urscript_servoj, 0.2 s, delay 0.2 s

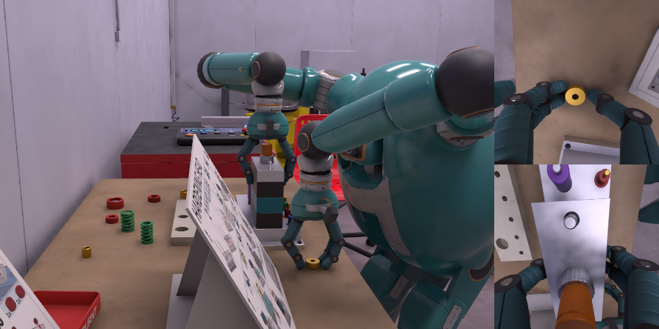R joints 117 45 -70 115 102 -92 -63, 380 -14 134, -1 0 -100, -94 34 0, 52, tips 0 -36 146, 12 34 147, -12 34 147. L joints 118 73 -102 131 -90 66 70, 379 182 16, -1 0 -100, 98 -19 -1, 28, tips 0 23 145, 12 -21 145, -12 -24 146. Torso joints 409. Base. Camera 876 960 414, -41 -89 -22, -91 41 1
servoj([2.0346, 0.7840, -1.2237, 2.0123, 1.7742, -1.6105, -1.1053]) # right
rq_move(149) # right
set_thumb([0.000, -0.036, 0.146]) # right
set_index([0.012, 0.034, 0.147]) # right
set_middle([-0.012, 0.034, 0.147]) # right
servoj([2.0526, 1.2798, -1.7870, 2.2918, -1.5744, 1.1544, 1.2188]) # left
rq_move(198) # left
set_thumb([0.000, 0.023, 0.145]) # left
set_index([0.012, -0.021, 0.145]) # left
set_middle([-0.012, -0.024, 0.146]) # left
set_torso([0.409])
set_base([0.000, 0.000, 0.0000])

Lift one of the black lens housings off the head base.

servoj([2.0373, 0.7842, -1.2211, 2.0119, 1.7779, -1.6122, -1.1052]) # right
rq_move(185) # right
set_thumb([0.000, 0.002, 0.131]) # right
set_index([0.012, 0.004, 0.137]) # right
set_middle([-0.012, 0.005, 0.138]) # right
servoj([2.1319, 1.3276, -1.7206, 2.3086, -1.4489, 1.2349, 1.1855]) # left
rq_move(195) # left
set_thumb([0.000, 0.024, 0.145]) # left
set_index([0.012, -0.023, 0.146]) # left
set_middle([-0.012, -0.023, 0.146]) # left
